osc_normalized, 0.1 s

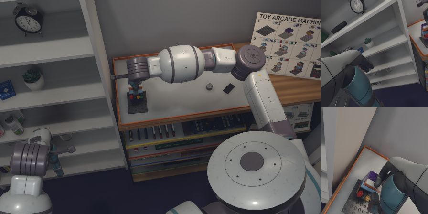R 791 58 125, -10 5 -99, 90 -42 -11, 6, tips 25 38 134, 27 74 133, 9 54 93. L 560 473 275, 0 0 -100, -100 0 0, 119, tips 21 14 152, 30 -130 154, 6 -130 154. Camera 28 340 1183, 49 -26 -83, -48 -88 0

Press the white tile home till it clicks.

[0.001, -0.002, 0.016, 0.000, 0.000, 0.000, 0.83, 0.000, 0.000, 0.000, -0.002, 0.007, 0.002, 0.000, 0.000, 0.000, 0.001, -0.001, 0.000, 0.000, 0.000, 0.000, -1.00, 0.000, 0.000, 0.000, 0.000, 0.000, 0.000, 0.000, 0.000, 0.000]
